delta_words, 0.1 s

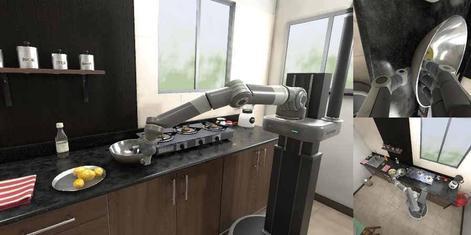R -187 445 975, -32 81 50, -44 -59 67, 0, tips 0 -10 175, 30 13 178, 0 9 178, -30 13 178. Base. Camera 1346, 0 21 98, 100 -1 0

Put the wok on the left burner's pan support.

R right 1 up 3 tipaway 8 tipleft 5 open 1t500525486i500486494m500482492r500486494 B500500500
